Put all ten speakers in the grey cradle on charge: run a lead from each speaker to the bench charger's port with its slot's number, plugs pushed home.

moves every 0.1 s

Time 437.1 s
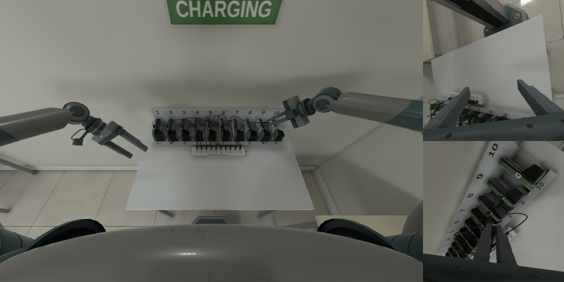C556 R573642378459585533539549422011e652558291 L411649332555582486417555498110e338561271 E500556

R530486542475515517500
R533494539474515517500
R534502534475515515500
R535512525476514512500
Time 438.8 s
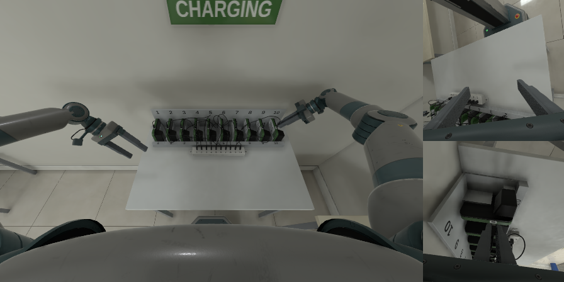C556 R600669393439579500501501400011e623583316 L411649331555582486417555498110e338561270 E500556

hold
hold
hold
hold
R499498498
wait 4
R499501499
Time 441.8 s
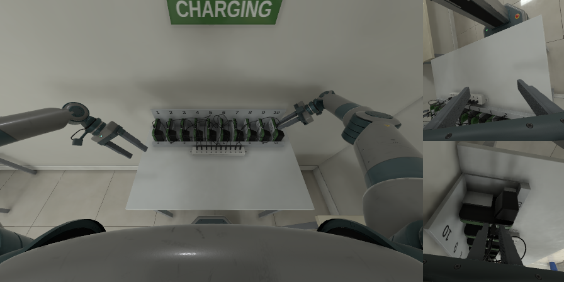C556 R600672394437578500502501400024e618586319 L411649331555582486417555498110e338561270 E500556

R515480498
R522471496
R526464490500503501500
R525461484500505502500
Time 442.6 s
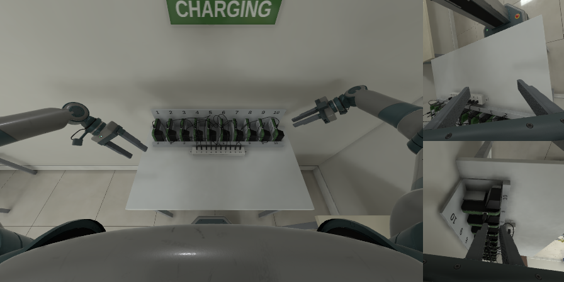C556 R612653385436577508489502401027e643572299 L411649331555582486417555498110e338561270 E500556

R497486450501516506500
R493490443501518507533
R490492439501519508500
R489494439501518508521
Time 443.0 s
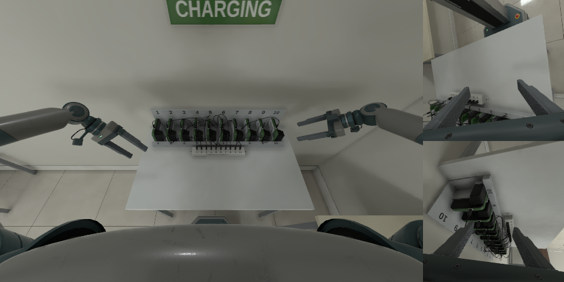C556 R610649364434571525466502406104e658566273 L411649331555582486417555498110e338561271 E500556

R490496448501515507500
R492498461501511506500
R494499477
R497500489500503502500
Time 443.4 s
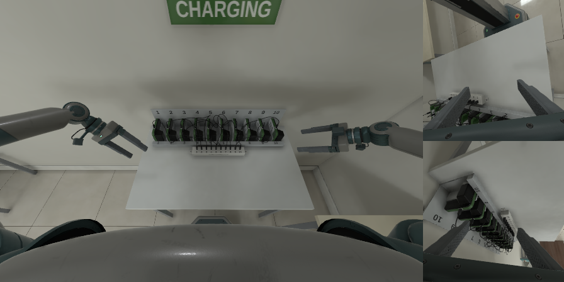C556 R608649352434567534455500411110e664561257 L411649332555582486417555498110e338561272 E500556

hold
hold
hold
hold
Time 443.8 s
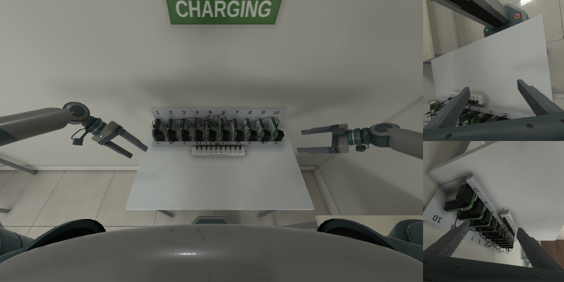C556 R608649351434567534454500411110e664560256 L411649332555582485417555498110e338561271 E500556

hold
hold
hold
hold
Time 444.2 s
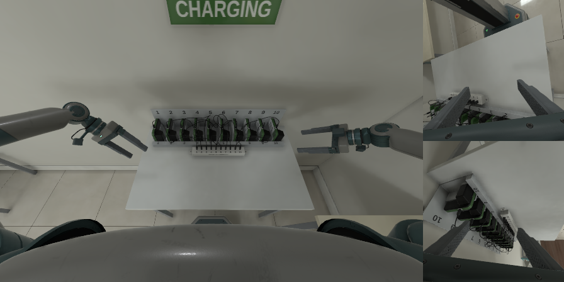C556 R608649351434567534454500411110e664560256 L411649332555582486417555498110e338561271 E500556

hold
hold
hold
hold
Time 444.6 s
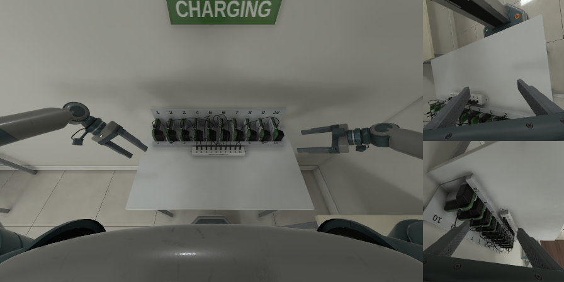C556 R608649351434567534454500411110e664560256 L411649332555582486417555498110e338561271 E500556

done
